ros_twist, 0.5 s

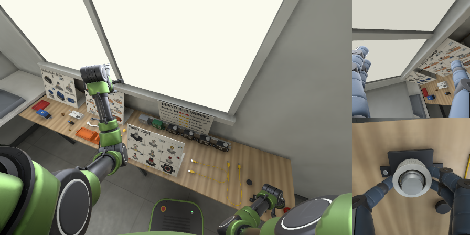R 233 -527 777, 0 2 -100, 23 97 1, 48, tips 0 -33 145, 12 32 147, -12 32 147. L 695 444 1285, 86 31 -41, -38 -14 -91, 126, tips 0 75 145, 12 -74 147, -12 -74 147. Base. Camera 106 8 1781, 59 6 -81, 11 -99 0

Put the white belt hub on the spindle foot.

right_twist: {linear: {x: 0.000, y: 0.000, z: 0.027}, angular: {x: 0.00, y: 0.00, z: 0.00}}
right_gripper: {position: 0.054}
right_thumb: {thumb_x: 0.000, thumb_y: -0.040, thumb_z: 0.008}
right_index: {index_x: 0.000, index_y: 0.038, index_z: 0.006}
right_middle: {middle_x: 0.000, middle_y: 0.034, middle_z: 0.006}
left_twist: {linear: {x: 0.000, y: 0.000, z: 0.000}, angular: {x: 0.00, y: 0.00, z: 0.00}}
left_gripper: {position: 0.126}
left_thumb: {thumb_x: 0.000, thumb_y: 0.000, thumb_z: 0.000}
left_index: {index_x: 0.000, index_y: 0.000, index_z: 0.000}
left_middle: {middle_x: 0.000, middle_y: 0.000, middle_z: 0.000}
cmd_vel: {linear: {x: 0.000, y: 0.000}, angular: {z: 0.000}}
